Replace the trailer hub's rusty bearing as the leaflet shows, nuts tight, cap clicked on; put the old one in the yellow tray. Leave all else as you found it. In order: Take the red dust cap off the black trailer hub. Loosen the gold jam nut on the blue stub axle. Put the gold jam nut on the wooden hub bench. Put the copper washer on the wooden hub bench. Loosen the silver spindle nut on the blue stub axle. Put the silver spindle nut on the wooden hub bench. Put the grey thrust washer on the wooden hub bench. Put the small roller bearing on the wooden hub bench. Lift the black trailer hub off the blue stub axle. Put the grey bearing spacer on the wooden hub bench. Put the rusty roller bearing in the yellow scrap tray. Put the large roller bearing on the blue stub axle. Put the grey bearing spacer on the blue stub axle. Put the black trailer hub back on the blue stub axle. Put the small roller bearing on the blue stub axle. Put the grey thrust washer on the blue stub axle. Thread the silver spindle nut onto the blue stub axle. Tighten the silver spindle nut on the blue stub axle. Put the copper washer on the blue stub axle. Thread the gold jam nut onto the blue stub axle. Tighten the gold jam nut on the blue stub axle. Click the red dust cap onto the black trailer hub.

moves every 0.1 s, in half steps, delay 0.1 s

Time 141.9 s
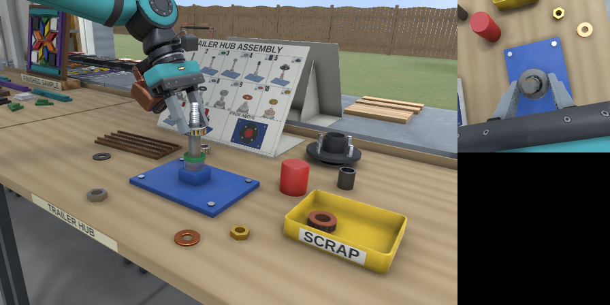C521 R485560410538588473442500419046

R497546500500500500500
R497528500
hold
hold
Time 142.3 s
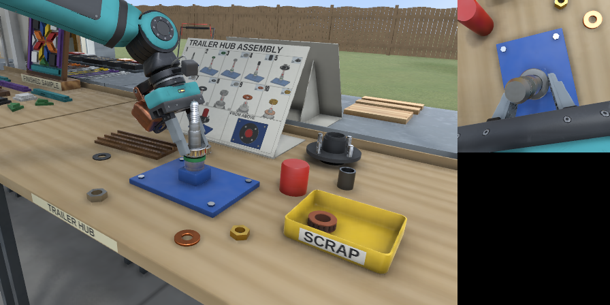C521 R484569410538588473442500419046

hold
R499502498500500500513
hold
hold
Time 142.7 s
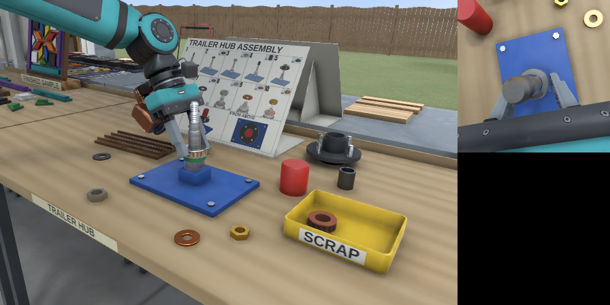C521 R484569410538588473442500419059

hold
R497486500
R497470500
R500442500
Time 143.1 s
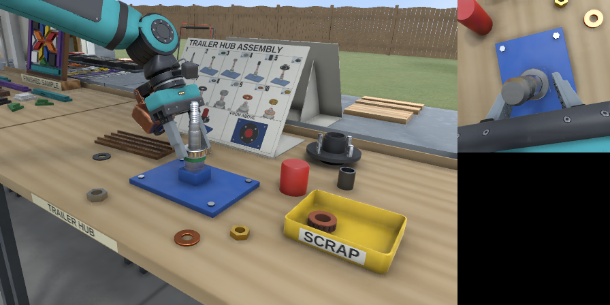C521 R484569410538588473442500419059

R500414500
R499392498
R497378500
R500372500
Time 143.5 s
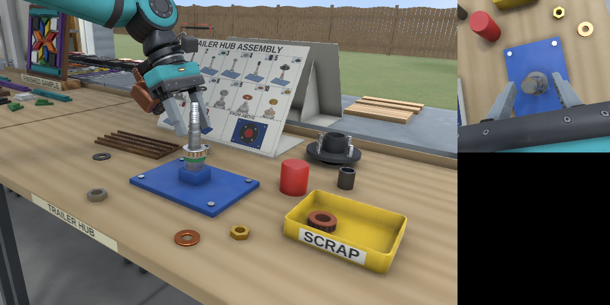C521 R485556410538588473442500419059

R504368499502500503500
R522378499503500505500
R543396499506500508500
R574428501507500510500
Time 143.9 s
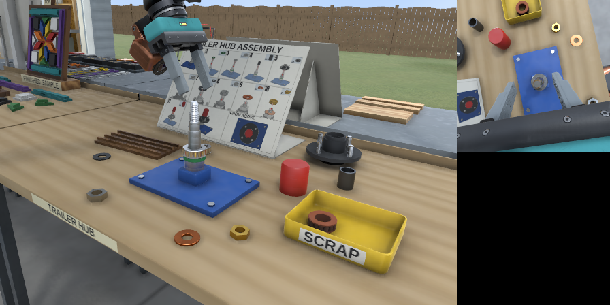C521 R486536410537589474442500419059

R604462502509500513500
R626496501510500515500
R638526500512500516500
R638546500512500516500
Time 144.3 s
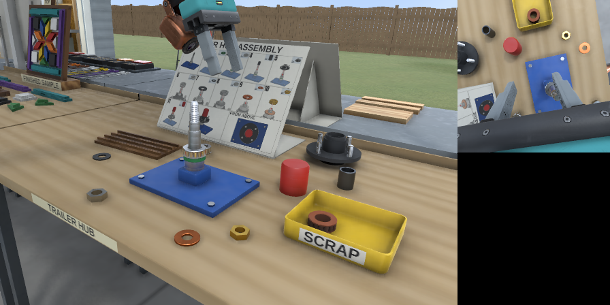C521 R502530411530593479442500419059

R636560501512500516500
R632568502512500516500
R629574501512500516500
R624578502513500515500
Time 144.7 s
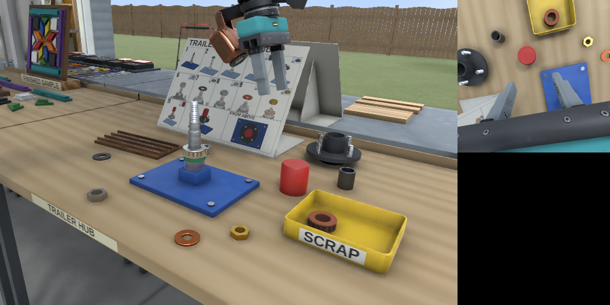C521 R524540411520597485442500419059

R623582503513500515500
R620584503513500515500
R618588504512500516500
R612588501512500516500
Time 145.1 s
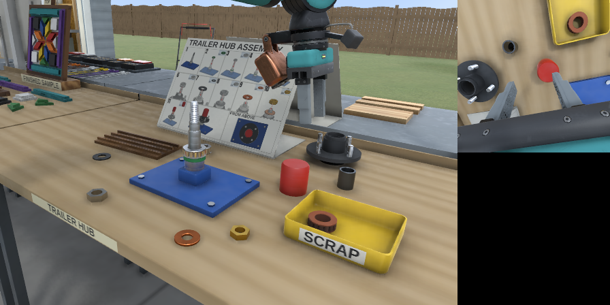C521 R544553412511599492442500419059

R603586503510500515500
R582572501511500512500
R556556502509500509500
R531534502507500507500
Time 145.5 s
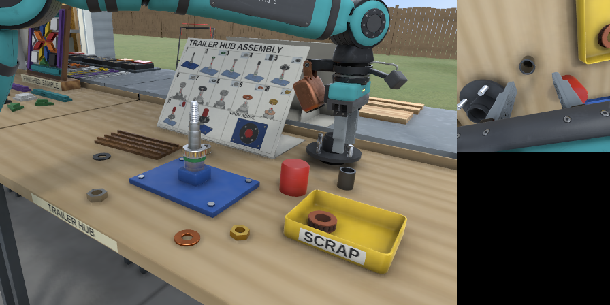C521 R561567412502600498442500419059

R514516500
hold
R500500500
hold
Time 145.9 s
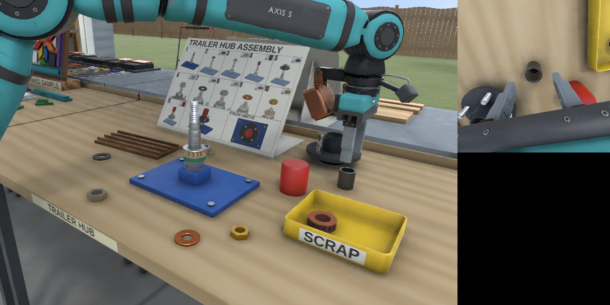C521 R564570412500600500442500419059

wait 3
R496496501
hold
hold
R497508502500500500491
R498522501
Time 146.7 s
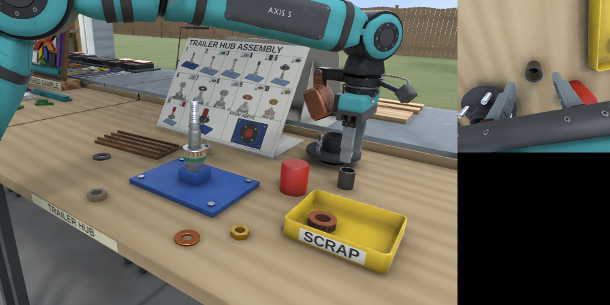C521 R563570413500600500442500419059

R498544501
R497558500
R496554501
R496540501
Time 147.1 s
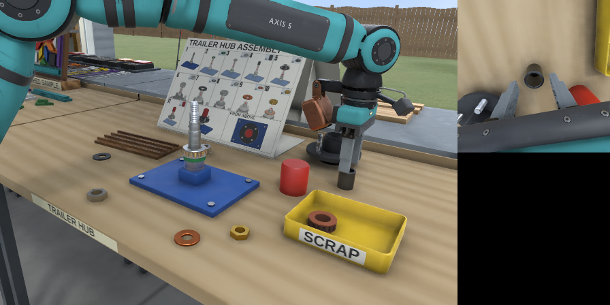C521 R564577413500600500442500419050

R496522501
hold
hold
hold
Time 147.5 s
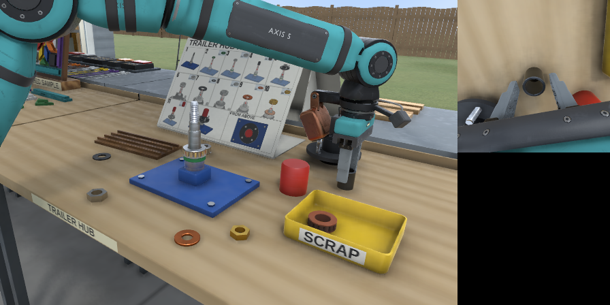C521 R563582413500600500442500419050

hold
R499496498499500498460
R499496498499500498460
R497496500500500500460
R497496500500500500490
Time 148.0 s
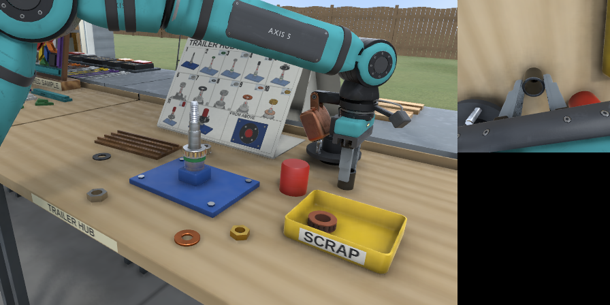C521 R563582413500600500442500419033

R497488500500500500490
R497474500500500500490
R483450500
R460424499
R430406498
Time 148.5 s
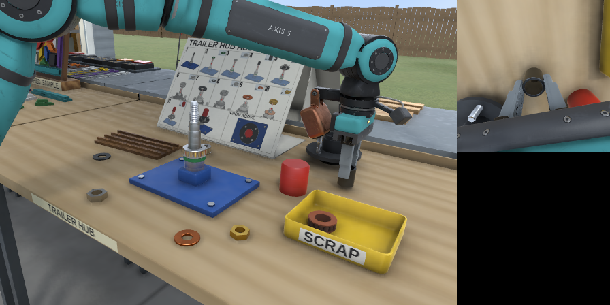C521 R563579413500600500442500419032

R406400499
R390404498
R380410497
R374414496
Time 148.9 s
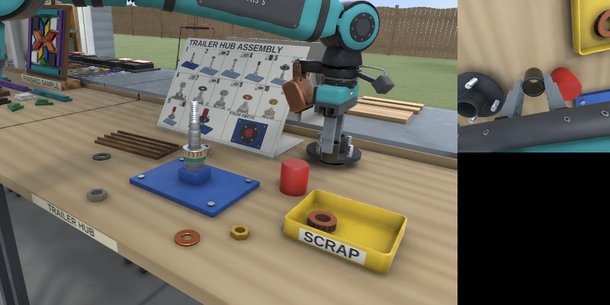C521 R551565413500600500442500419032

R370418497
R369422496
R367426497
R366428495
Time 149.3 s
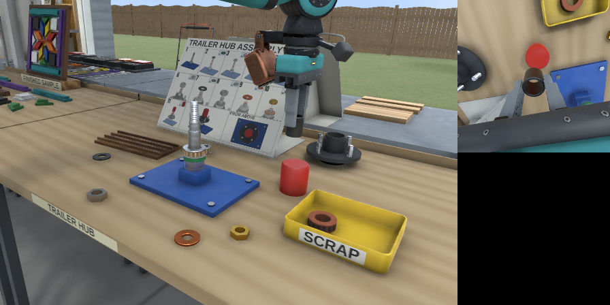C521 R531552412501600500442500419032

R363432497
R362434496
R360438497
R364446496
